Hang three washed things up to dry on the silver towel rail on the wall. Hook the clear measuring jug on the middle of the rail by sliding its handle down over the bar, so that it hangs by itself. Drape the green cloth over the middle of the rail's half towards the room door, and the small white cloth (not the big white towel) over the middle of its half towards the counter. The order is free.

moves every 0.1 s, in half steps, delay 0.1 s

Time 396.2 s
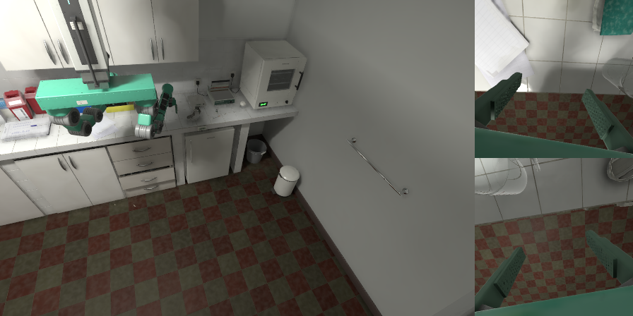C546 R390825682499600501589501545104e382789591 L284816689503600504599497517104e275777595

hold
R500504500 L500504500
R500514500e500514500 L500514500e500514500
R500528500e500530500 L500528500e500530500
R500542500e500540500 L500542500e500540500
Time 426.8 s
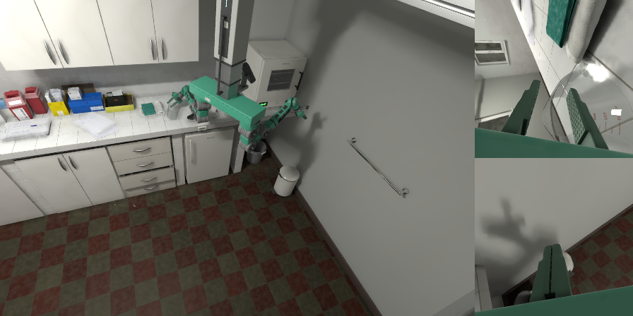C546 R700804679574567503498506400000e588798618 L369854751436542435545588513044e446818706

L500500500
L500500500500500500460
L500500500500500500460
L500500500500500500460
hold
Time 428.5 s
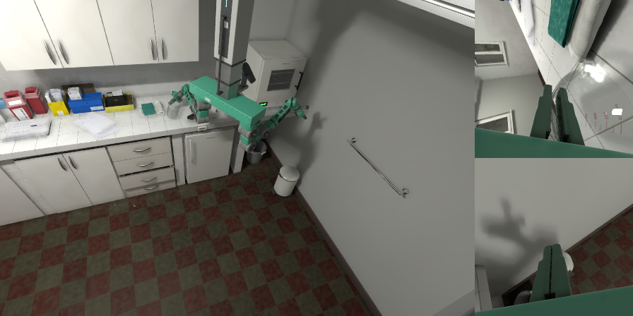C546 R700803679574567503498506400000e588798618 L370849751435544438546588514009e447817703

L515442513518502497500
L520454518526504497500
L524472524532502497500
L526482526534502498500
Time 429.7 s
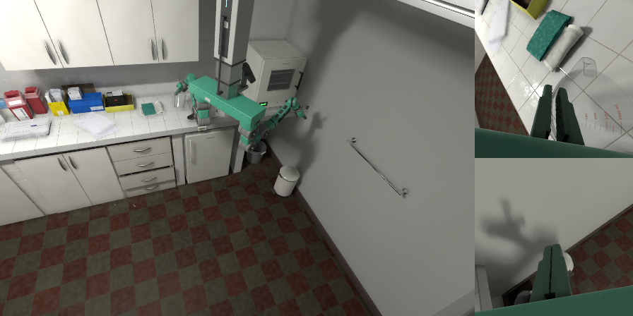C546 R700803679574567503498506400000e588798618 L385831766436575484551557564009e453821694

L527482529538502499500
L527482529537502496500
L526480531537502496500
L526478531538502499500
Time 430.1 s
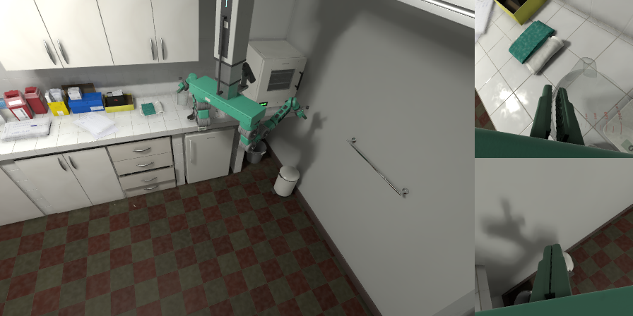C546 R700803679574567503498506400000e588798618 L391827773437577506553537577009e455826691

L530478532538502499500
L534472533537504496500
L543460544537508496500
L553448553534512498500
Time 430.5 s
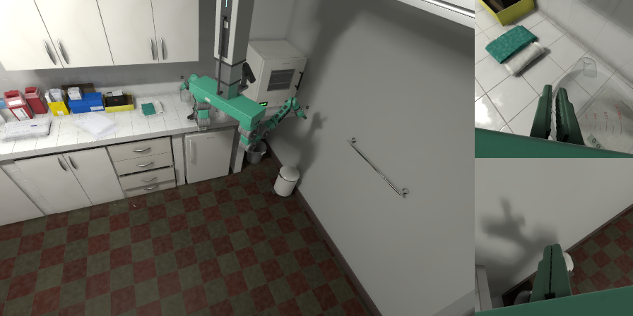C546 R700803679574567503498506400000e588798618 L397822780438573529554513583009e457830687

L561438560526516497500e508492515
L565430563520520497500e507480527
L567428564511522497500e505472539
Re500500500 L568430560504524499500e505466545
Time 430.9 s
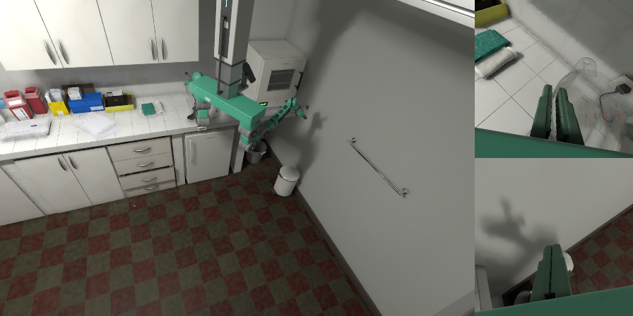C546 R700803679574567503498507400000e588797618 L409809792444567549563496577009e459829691

L570428560502526499500
L571434563502526499500
L575436564502528501500
L579442565500530500500
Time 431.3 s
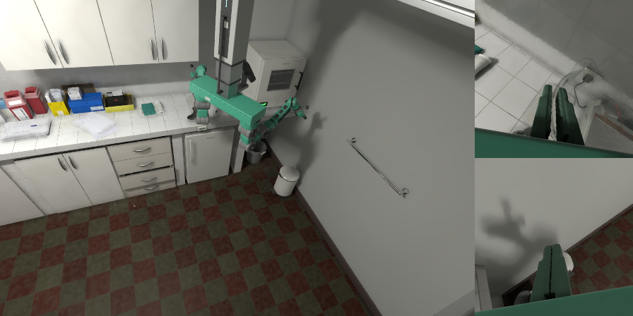C546 R700804679574567503498506400000e588797618 L424795805455566560576494564009e460821701

L583450566500532500500
L584460567502532499500
L583470564502532499500
L577476558500530500500
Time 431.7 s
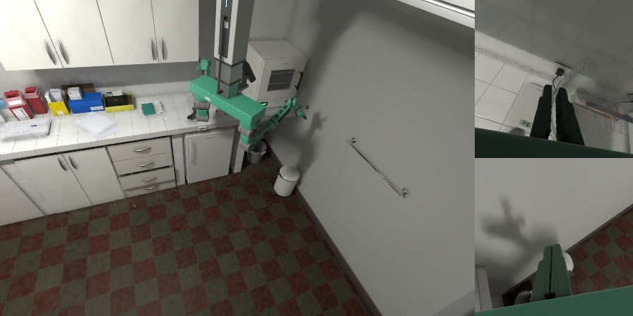C546 R700804679574567503498506400000e588797618 L442784820469566569589494545009e463811712

L563482548500524500500
L542488533502518499500
L522496517
hold
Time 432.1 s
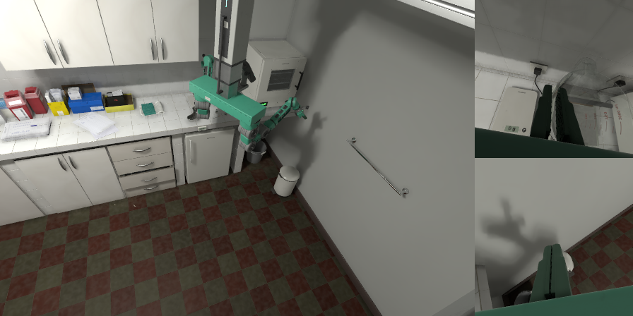C546 R700803680574567503498507400000e588797618 L455780830482566573596494529009e465806718

L500500500500500500500
hold
hold
B497495498
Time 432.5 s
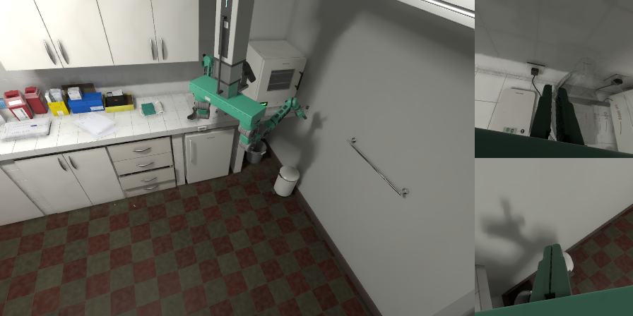C546 R700804679574567503498506400000e588797618 L456780831483565574596494528009e465806718

B493486494
B488475489
B484466485
B479458481
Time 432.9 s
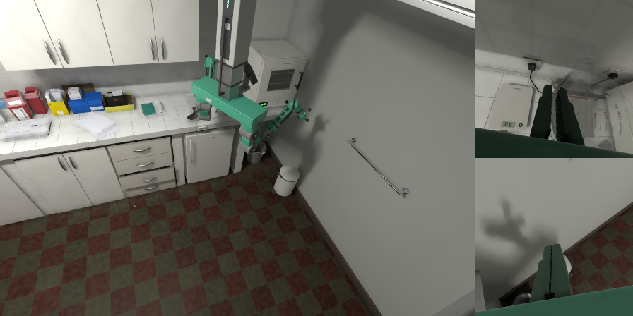C546 R704804668574567501496506400000e591797611 L464780825485565574597494525009e470806713

B476452478
B473447476
B472444475
B471442474
